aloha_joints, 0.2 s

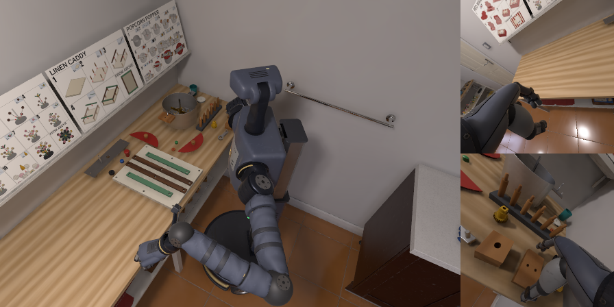R joints -40 4 91 110 67 -81 -40, 23 -603 887, 0 0 -100, 85 -53 0, 96, tips 15 -9 124, 24 101 126, 7 103 126, -10 40 66, -21 39 59. L joints 112 95 -96 126 79 -73 32, 431 399 1123, 0 0 -100, -100 0 0, 33, tips 14 -23 124, 23 -70 125, 6 -71 125, -10 -40 66, -22 -39 60. Torso joints 745. Base. Camera 274 784 2090, -12 -65 -75, -99 10 7
[1.960, 1.660, -1.674, 2.199, 1.372, -1.273, 0.566, 0.34, 0.014, -0.023, 0.124, 0.023, -0.070, 0.125, 0.006, -0.071, 0.125, -0.010, -0.040, 0.066, -0.022, -0.039, 0.060, -0.704, 0.075, 1.586, 1.922, 1.178, -1.407, -0.699, 1.00, 0.015, -0.009, 0.124, 0.024, 0.101, 0.126, 0.007, 0.103, 0.126, -0.010, 0.040, 0.066, -0.021, 0.039, 0.059, 0.745, 0.000, 0.000, 0.000]

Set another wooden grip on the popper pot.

[1.960, 1.660, -1.675, 2.198, 1.372, -1.273, 0.566, 0.34, 0.014, -0.022, 0.124, 0.023, -0.070, 0.125, 0.006, -0.071, 0.125, -0.010, -0.040, 0.066, -0.021, -0.039, 0.060, -0.688, 0.059, 1.565, 1.897, 1.161, -1.377, -0.732, 0.92, 0.015, -0.004, 0.125, 0.024, 0.102, 0.125, 0.007, 0.100, 0.126, -0.010, 0.040, 0.066, -0.021, 0.039, 0.058, 0.745, 0.000, 0.000, 0.000]
